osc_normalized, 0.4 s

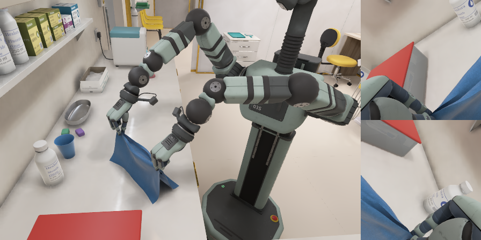R 594 -336 130, 1 0 -100, 99 -12 1, 0, tips 13 33 106, 14 44 106, 6 38 53, -8 36 47. L 619 -118 131, 5 -10 -99, -98 20 -7, 0, tips 13 -37 105, 14 -48 106, 6 -38 53, -8 -36 47. Camera 942 208 610, -65 -52 -56, -64 76 4

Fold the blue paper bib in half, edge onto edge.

[-0.072, 0.044, 0.252, -0.003, -0.013, -0.379, 0.99, 0.000, 0.000, 0.000, 0.000, 0.000, 0.000, 0.000, 0.000, 0.000, 0.000, 0.000, 0.000, 0.248, -0.049, 0.253, -0.029, -0.267, -0.335, 1.00, 0.000, 0.000, 0.000, 0.000, 0.000, 0.000, 0.000, 0.000, 0.000, 0.000, 0.000, 0.000]
